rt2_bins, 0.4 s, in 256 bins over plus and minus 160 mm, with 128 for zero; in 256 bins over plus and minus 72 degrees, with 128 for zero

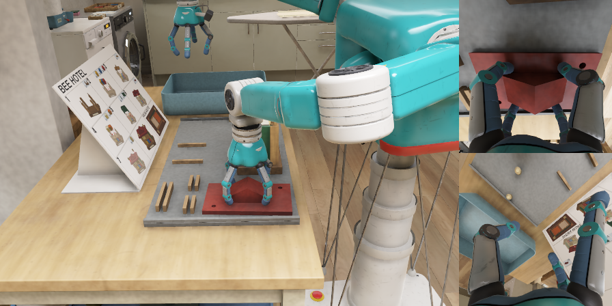R 532 -247 245, 1 0 -100, 99 -12 1, 68, tips 0 -41 123, 94 0 111, 0 41 123, -96 0 108. L 428 197 36, 1 0 -100, -81 -58 0, 91, tips 0 53 123, 52 0 123, 0 -52 123, -52 0 123. Base. Camera 514 966 515, -6 -89 -45, -100 9 -4

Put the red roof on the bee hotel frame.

0 128 128 128 128 128 128 116 128 128 128 128 128 128 128 128 128 128 128 128 128 128 128 128 128 128 95 128 123 127 122 128 128 128 133 128 134 128 128 128 128 128
